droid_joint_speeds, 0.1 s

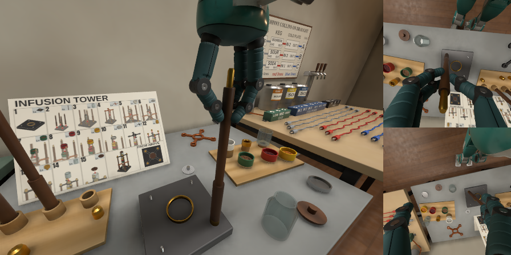R joints 20 124 20 127 -45 92 136, 250 -303 1164, 0 0 -100, 0 100 0, 126, tips 0 -75 146, 12 74 147, -12 74 147. L joints 103 15 -67 87 -87 96 -166, 358 -127 1021, 0 0 -100, -19 98 -1, 4, tips 0 11 145, 12 -13 147, -12 -8 145. Torso joints 483. Base. Head -17 23. Camera 197 -27 1075, 88 -27 -39, -29 -96 0

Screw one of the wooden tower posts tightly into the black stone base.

[0.00, 0.00, 0.00, 0.00, 0.00, 0.00, 0.00, 0.00, 0.000, 0.000, 0.000, 0.000, 0.000, 0.000, 0.000, 0.000, 0.000, 0.01, -0.03, -0.01, -0.04, 0.00, -0.01, 0.16, 1.00, 0.000, 0.041, 0.015, 0.000, -0.041, 0.015, 0.000, -0.021, 0.006, 0.000, 0.000, 0.000, 0.00, 0.00, 0.00]
